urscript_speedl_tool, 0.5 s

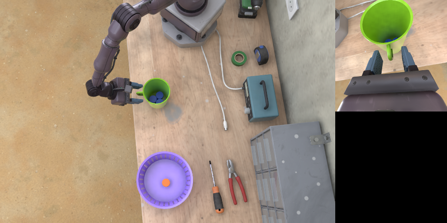R -123 1342 364, 82 57 3, 4 0 -100, 48. Camera 1447, -1 98 21, 100 1 0

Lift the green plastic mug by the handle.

speedl(in_tool([0.000, 0.000, 0.006, 0.00, 0.00, 0.00]), a=5)
rq_move(234)
